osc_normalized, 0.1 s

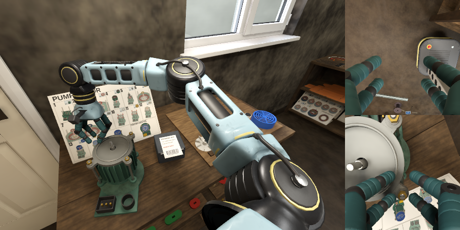R 554 -174 192, -11 13 -99, 74 67 0, 18, tips 18 -17 131, 19 17 131, -19 17 131, -19 -17 131. L 303 400 241, 0 0 -100, 0 -100 0, 56, tips 19 36 131, 19 -36 131, -19 -37 131, -19 36 131. Base. Head -49 37. Camera 110 -65 575, 52 -60 -61, -76 -65 0

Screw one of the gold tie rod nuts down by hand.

[-0.006, -0.019, 0.006, 0.000, 0.000, 0.349, 0.68, 0.000, 0.000, 0.000, 0.000, 0.000, 0.000, 0.000, 0.000, 0.000, 0.000, 0.000, 0.000, 0.000, 0.000, 0.000, 0.000, 0.000, 0.000, -0.01, 0.000, 0.000, 0.000, 0.000, 0.000, 0.000, 0.000, 0.000, 0.000, 0.000, 0.000, 0.000, 0.000, 0.000, 0.000, 0.000, 0.000]
